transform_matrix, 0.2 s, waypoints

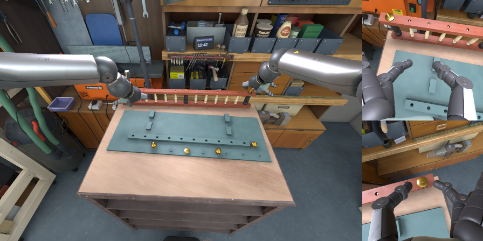R 836 -340 146, 60 -13 -79, -18 -98 2, 40, tips 0 -29 145, 23 102 129, 0 28 147, -23 97 134. L 711 250 157, 64 7 -77, 9 -100 -1, 39, tips 0 29 145, 23 -103 129, 0 -28 147, -23 -102 130. Base. Head 3 48. Camera 136 4 647, 67 3 -74, 5 -100 0
right matrix: 0.776 -0.184 0.603 0.836 -0.134 -0.983 -0.127 -0.340 0.616 0.017 -0.787 0.146; gripper: 0.040; thumb: 0.000 -0.029 0.145; index: 0.023 0.102 0.129; middle: 0.000 0.028 0.147; ring: -0.023 0.097 0.134
left matrix: 0.764 0.089 0.640 0.711 0.060 -0.996 0.067 0.250 0.643 -0.013 -0.766 0.157; gripper: 0.039; thumb: 0.000 0.029 0.145; index: 0.023 -0.103 0.129; middle: 0.000 -0.028 0.147; ring: -0.023 -0.102 0.130
base: 0.000 0.000 0.000
head: 0.050 0.832

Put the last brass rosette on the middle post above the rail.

right matrix: 0.777 -0.184 0.602 0.832 -0.135 -0.983 -0.126 -0.340 0.615 0.017 -0.788 0.154; gripper: 0.041; thumb: 0.000 -0.030 0.145; index: 0.023 0.102 0.130; middle: 0.000 0.029 0.147; ring: -0.023 0.102 0.129
left matrix: 0.760 0.046 0.648 0.673 0.032 -0.999 0.033 0.211 0.649 -0.004 -0.761 0.145; ring: -0.023 -0.103 0.129
